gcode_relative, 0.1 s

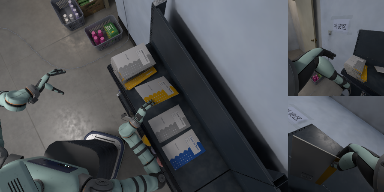R 475 -348 149, 84 -47 -28, 24 -13 96, 0, tips 11 34 104, 18 43 106, 1 46 105. L 438 71 282, 25 -75 -62, -97 -24 -10, 81, tips 13 10 103, 18 -89 104, 3 -89 105. Camera 296 -357 1182, 19 5 -98, 26 -97 0

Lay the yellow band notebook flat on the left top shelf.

T1 G91 G1 X-2.9 Y2.0 Z-20.1 A1.6 B2.5 C0.0 S0.0
